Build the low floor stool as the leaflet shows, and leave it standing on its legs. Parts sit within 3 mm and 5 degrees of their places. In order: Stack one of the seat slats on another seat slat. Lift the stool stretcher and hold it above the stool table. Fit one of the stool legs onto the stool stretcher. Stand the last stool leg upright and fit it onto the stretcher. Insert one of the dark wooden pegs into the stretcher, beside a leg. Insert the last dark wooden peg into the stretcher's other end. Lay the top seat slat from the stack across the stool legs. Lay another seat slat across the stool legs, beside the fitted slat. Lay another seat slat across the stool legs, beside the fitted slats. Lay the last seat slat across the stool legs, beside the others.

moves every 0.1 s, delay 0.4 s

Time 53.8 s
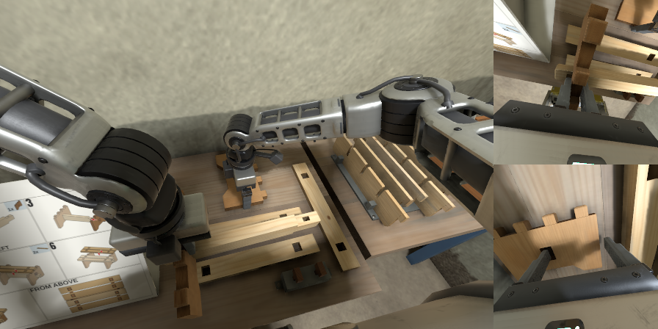C550 R498628336499600500523500403102e564548319 L475593281500600500597500523018e416496283 E488550

R518495526494500533500
R512497518496500523500
R505499509498500512500
hold
hold
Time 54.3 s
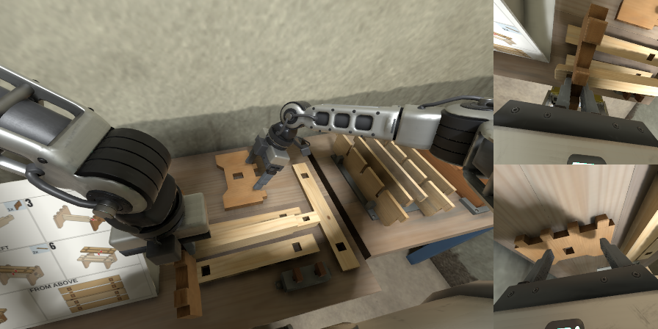C550 R506624348448584487523499403088e586555310 L475593281500600500597500523018e416496282 E488550

hold
hold
R500509500500499501500
R501518500
R500522499
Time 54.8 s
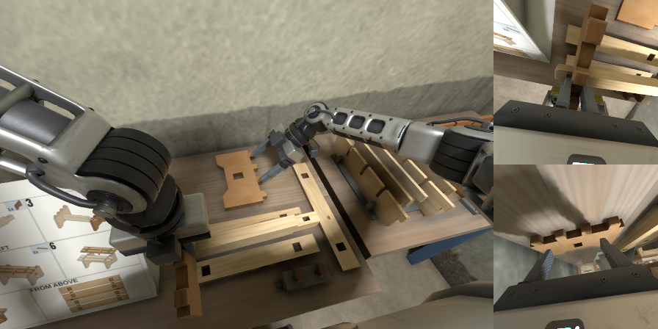C550 R509623353431571484523500403088e588560307 L475593281500600500597500523018e416496282 E488550

R500518500
R500511499
R500504500
hold
R500500500500500500460
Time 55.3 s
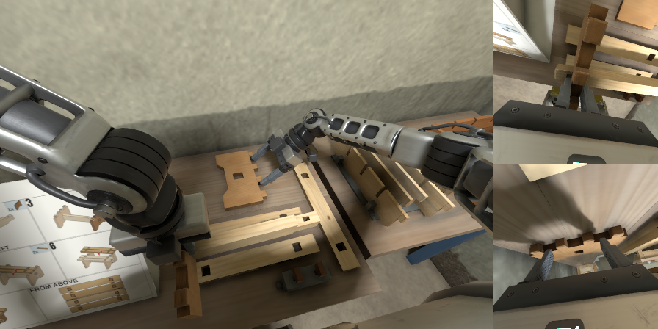C550 R509629353431570483524500403088e585564306 L475593281500600500597500523018e416496282 E488550

R500500500500500500460
R500500500500500500460
R500500500500500500490
R500500500500500500490
R500500500500500500490
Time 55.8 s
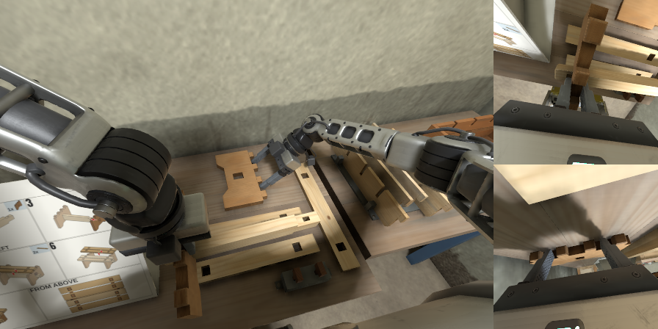C550 R509632353431570483524500403078e584565306 L475593281500600500597500523018e416496282 E488550

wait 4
R503494501502500494500
R507486502503500488500
R509477503505500481500
R509471502506500476500
R508468501506500472500
R506470501506501471500
R503473501507501472500
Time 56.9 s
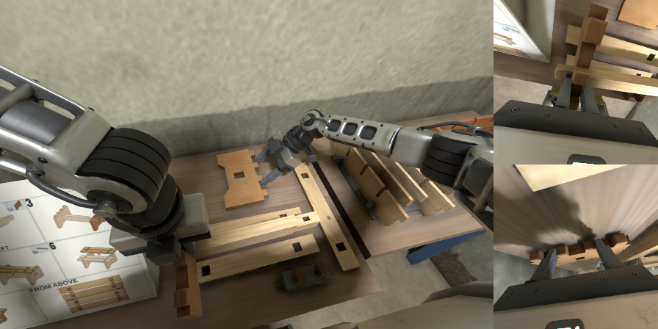C550 R511630353437576485524501403072e586561307 L475593281500600500597500523018e416496282 E488550

R501475500507500472500
R498476499507500471500
R495479499507501471500
R493482498507501471500
R491486497506500470500
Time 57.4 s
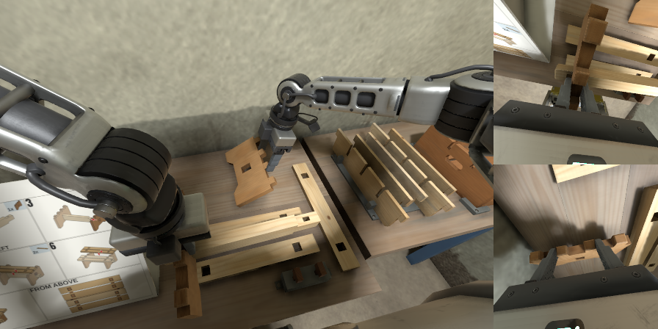C550 R514615354482598497523501403072e582543316 L475593281500600500597500523018e416496282 E488550

R490489497506500470500
R489492497507500471500
R491495497507500475500
R492498498505500481500
R496500499502500490500
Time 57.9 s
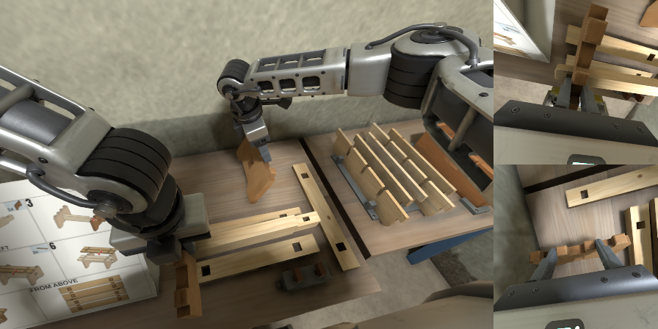C550 R512605353536593509523501403072e556534321 L475593281500600500597500523018e416496282 E488550

hold
R500500500500500500500
R500499500
hold
hold
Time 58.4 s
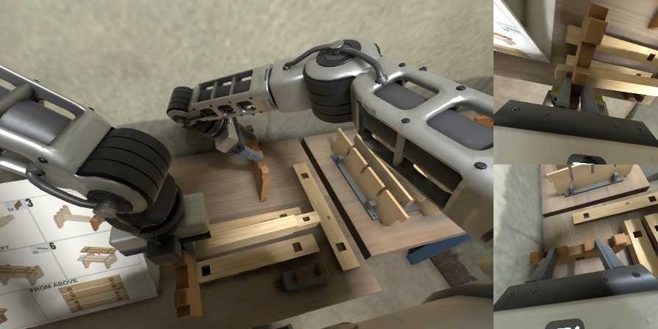C550 R508603352569571517523501403072e532537317 L475593281500600500597500523018e417496282 E488550

R500502500500500499500
R500504500499500499500
R500505500
R500504500
R500503499
